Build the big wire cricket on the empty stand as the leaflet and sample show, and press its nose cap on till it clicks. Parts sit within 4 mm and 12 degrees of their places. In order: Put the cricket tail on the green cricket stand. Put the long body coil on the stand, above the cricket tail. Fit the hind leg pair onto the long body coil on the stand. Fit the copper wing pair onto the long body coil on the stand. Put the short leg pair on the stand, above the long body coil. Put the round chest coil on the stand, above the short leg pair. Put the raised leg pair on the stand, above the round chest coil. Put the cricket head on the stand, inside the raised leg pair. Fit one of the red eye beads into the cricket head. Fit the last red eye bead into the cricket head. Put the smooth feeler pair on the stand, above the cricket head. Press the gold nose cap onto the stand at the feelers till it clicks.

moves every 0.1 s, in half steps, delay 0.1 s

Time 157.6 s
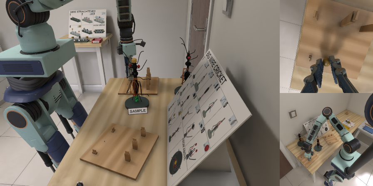C529 R480610492500600500539500408020e476487422

R519460488500520500500e485478478
R529458480500530500500
R535458477500536500500
R533460477500538500500
R529462480500538500500
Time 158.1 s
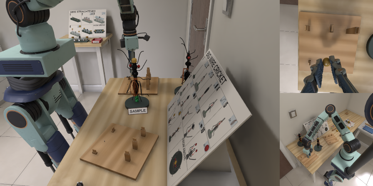C529 R486599488500600500515500401020e471479416

R529464480500538500500
R528464481500538500500
R526466482500536500500e483484484
R526466482500536500500
R526468482500538500500
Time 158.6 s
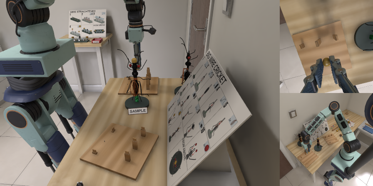C529 R494589483500600500480500402020e466474412

R526468482498538501500
R524468482498536501500
R524470484500536500500
R524470484500538500500
R524470482500538500500e487486493
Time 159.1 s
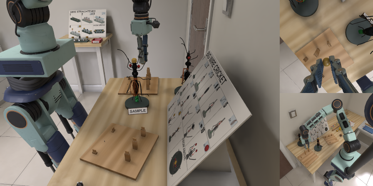C529 R500580478500600500447500415020e462468411

R524470482500536500500
R526470483500536500500
R527470485500536500500
R527470485500538500500
R529472485500538500500
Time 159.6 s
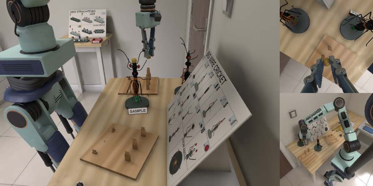C529 R507572474500600501421500438020e458464411

R533472485500536500500
R534474489500536500500
R537474491497538499500
R539474492497538499500e504500511
R542474493499536498500e507504510
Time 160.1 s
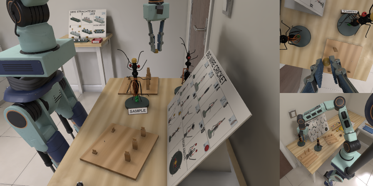C529 R517565470500600500405500470020e458462414

R544476493500536500500
R546476494500536500500
R550478493500536500500
R553484488499534498500
R552492486499530498500
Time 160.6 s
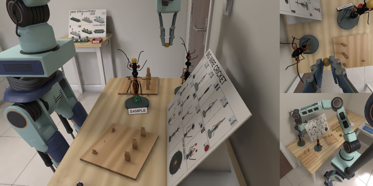C529 R529558468499600500400499504020e462464419

R540498488499520498500
R527500492
R513502494
hold
hold
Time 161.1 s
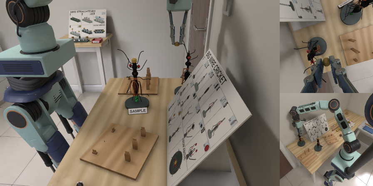C529 R537558466500600500401500516020e465467420

hold
R511502496
R520504492
R532508488501500502500
R538510486
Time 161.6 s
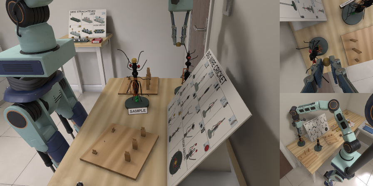C529 R540558464500600500401500516020e467470421

R537512484
R534510487
R528506489
R519504492
R510504497
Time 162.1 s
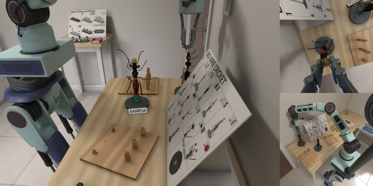C529 R549561461499600500401499516020e472476423

R502506499
R500508500
R500510500
R500512500
R500512500
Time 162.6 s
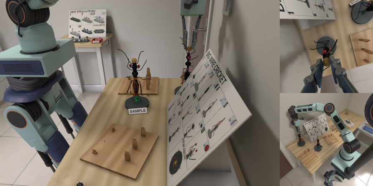C529 R550563461500600500401500516020e472476423

hold
hold
R498512501500528500500e501504496
R498512501500556500500
R498512501503568501500
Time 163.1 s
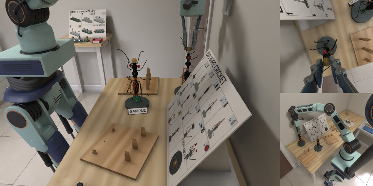C529 R549563461501600500404501529020e472476423

R499512503501566502500
R501510502501550502500
R501510502501534502500
R500510500500526500500
R500510500500524500500
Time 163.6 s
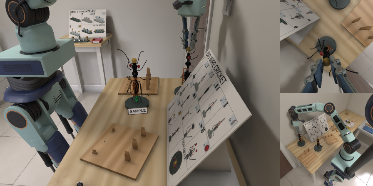C529 R549563461500600501427500568020e471474426

R501510502501524502500
R501510502501526502500
R501510502500542500500
R499510503500558500500
R501510502501566502500e501498510
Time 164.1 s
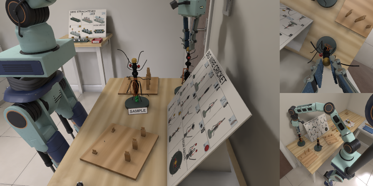C529 R549563461501600501452500587020e470472428

R501510502501568502500e503500510
R501510502500570500500e501496510
R501510502500570500500
R501508502500570500500
R501508502501568502500
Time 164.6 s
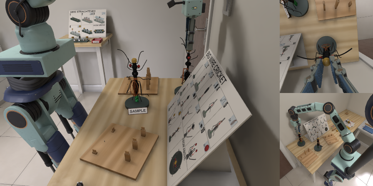C529 R549563461500600500513500599020e470470431

R501508502500568500500
R501504502500570500500
R503502501500570500500
R503500501502568499500
R503498501502566499500
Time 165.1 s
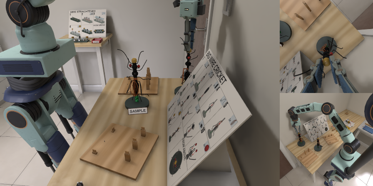C529 R549564462499600500570500571020e470468436

R503498501500566500500e499496511
R500500500500492500500
hold
hold
hold
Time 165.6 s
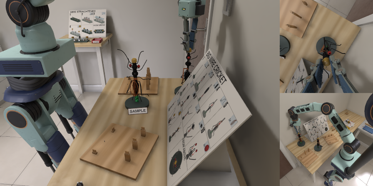C529 R550564462500600501580499561020e470468436

hold
R500502500498488501500
R500504500497476499500
R500506500497472499500
R499506498500474500500
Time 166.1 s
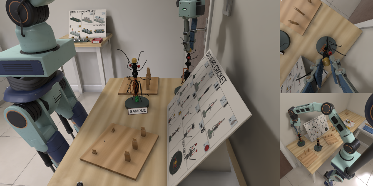C529 R549564462500600500570500571020e470468435

R499508498500484500500
R500508500
R500510500
R500514500
hold
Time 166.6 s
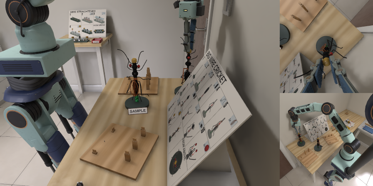C529 R549565462501600500565500576020e470469435

hold
R499508498
R499504498
R499500498
R499498498
